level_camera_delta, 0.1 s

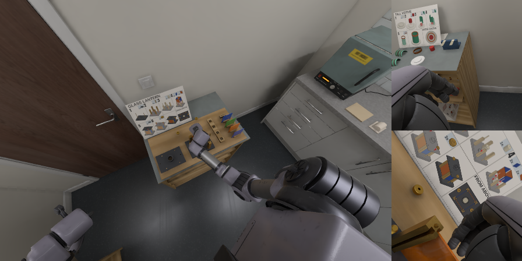R 6 837 414, 23 95 18, -58 -2 82, 19, tips 15 30 125, 22 64 125, 5 64 125, -11 40 65, -27 38 59. L -479 662 -106, -25 94 23, 53 -7 84, 96, tips 15 12 123, 26 -105 124, 5 -106 125, -16 -106 122, -40 -102 103. Base. Camera 1822, 0 88 47, 100 0 0

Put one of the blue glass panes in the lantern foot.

R515471505500501500499t500500500i500500500m500500500r500499501l500500500 L500500500 B500500500
